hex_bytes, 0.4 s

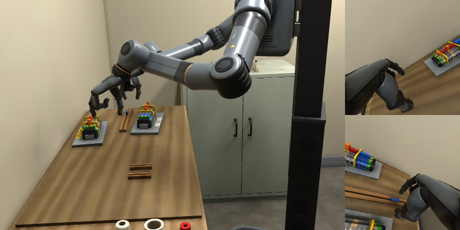R -203 435 1540, 2 100 0, -93 2 37, 24, tips 17 18 123, 26 75 125, 6 44 75, -13 40 67. L -238 373 1132, -1 100 0, 99 1 15, 46, tips 16 -3 123, 27 -89 125, 6 -44 74, -13 -40 66. Base. Camera 546, -1 33 94, 100 5 0

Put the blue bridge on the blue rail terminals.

7A08D69BB7FC8007EBBE38008008008008008008008008008008008007F2802806800800800837800800800800800800800800800800800800800800800
